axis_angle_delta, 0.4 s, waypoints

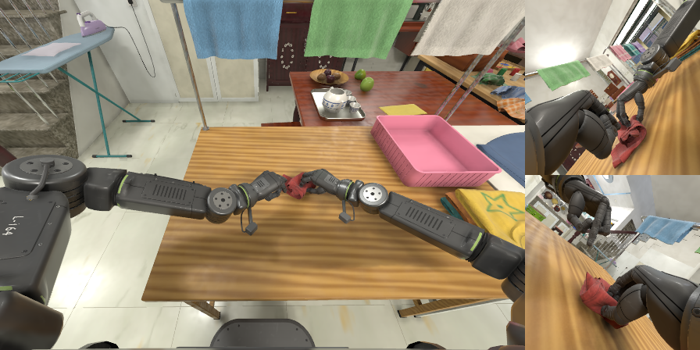R 526 -141 806, 38 46 -80, 51 62 60, 10, tips 13 27 104, 18 49 105, 3 50 105, -10 44 102, -24 46 92. L 471 -62 857, 38 -52 -76, -45 62 -65, 0, tips 17 -37 68, 15 -41 105, 5 -37 62, -9 -34 56, -19 -32 50. Base. Head 0 48. Camera 132 -1 1305, 67 0 -75, 0 -100 0

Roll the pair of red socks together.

right position: 0.3 0.0 1.3; rotation: -0.77 0.64 0.02 14.6; gripper: 0.0; thumb: 0.0 0.5 -0.1; index: 0.0 -0.3 -0.1; middle: 0.0 -0.1 0.0; ring: 0.0 -0.1 -0.1; little: 0.1 0.0 0.0
left position: 0.3 0.9 0.0; rotation: 0.29 0.18 -0.94 0.7; thumb: 0.0 0.0 0.0; index: 0.0 0.0 0.0; middle: 0.0 0.0 0.1; ring: 0.0 0.1 0.0; little: 0.0 0.0 0.0
base: 0.0 0.0 0.0
